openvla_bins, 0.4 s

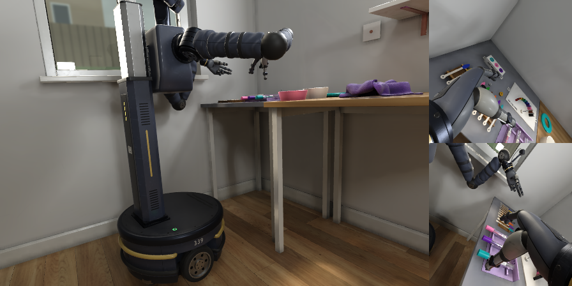R 223 -351 1268, -15 88 45, -48 -46 75, 96, tips 15 -12 123, 24 105 124, 6 106 125, -10 40 66, -22 39 60. L 88 -481 1598, 91 31 -29, -26 -13 -96, 96, tips 15 12 123, 24 -105 124, 6 -106 125, -10 -40 66, -21 -39 60. Base. Camera 807, -6 -98 -17

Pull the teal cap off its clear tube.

133 129 121 127 122 119 255 128 128 128 128 128 128 128 128 128 128 128 128 128 128 128 128 128 128 128 128 128 255 128 128 128 128 128 128 128 128 128 128 128 128 128 128 128 128 128 128
